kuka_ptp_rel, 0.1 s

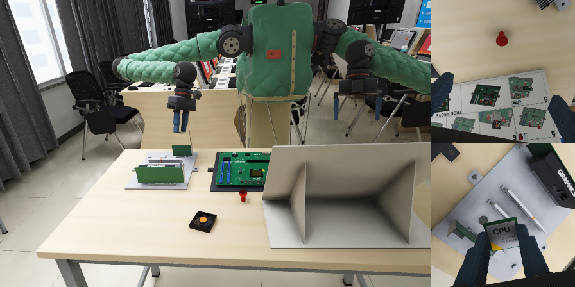R joints -12 80 7 139 -120 88 -8, 526 -473 954, 30 -16 -94, 76 -55 34, 31. L joints 58 45 -57 134 -123 101 45, 628 133 1008, 39 -8 -92, 46 88 12, 110. Torso joints 673. Base. Camera 1452 -335 1325, -90 -1 -43, 2 100 -5

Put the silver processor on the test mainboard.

R: PTP_REL {A1 5.10, A2 -1.46, A3 -4.37, A4 0.23, A5 -0.90, A6 1.49, A7 2.22}
R: GRIP(0.0)
